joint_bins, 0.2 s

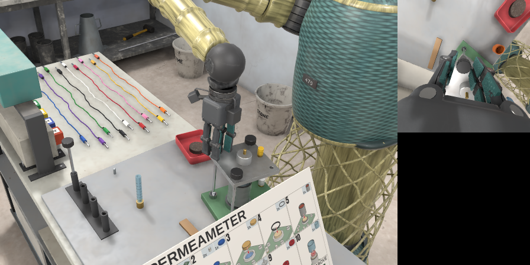R joints 109 20 79 112 -75 -79 -20, 592 107 212, 1 0 -100, -95 -32 -1, 36. Torso joints 619. Base. Camera 1047 772 840, -41 -69 -59, -87 49 4

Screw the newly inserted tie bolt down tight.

124 129 133 128 125 123 50 83 128 128 128 128
